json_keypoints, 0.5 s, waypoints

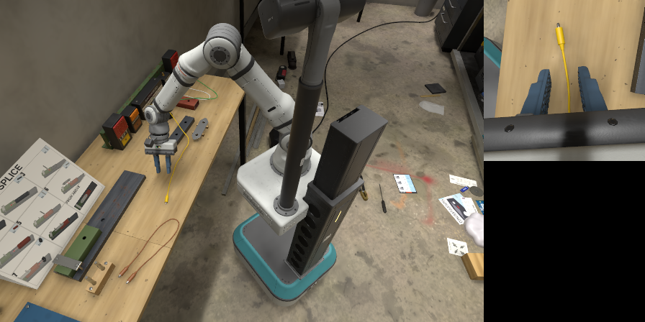R 327 427 109, -34 29 -89, 66 76 -1, 30. Base. Camera -406 578 985, 51 -37 -77, -60 -80 -2
{"arm": {"points": [368.8, 392.2, 216.1, 311.0, 408.0, 109.2, 343.8, 445.8, 108.8]}, "base": [0.0, 0.0, 0.000]}

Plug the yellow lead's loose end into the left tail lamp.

{"arm": {"points": [335.5, 417.8, 177.2, 276.1, 428.2, 70.5, 305.1, 469.0, 70.0]}, "base": [0.1, 0.0, 0.000]}
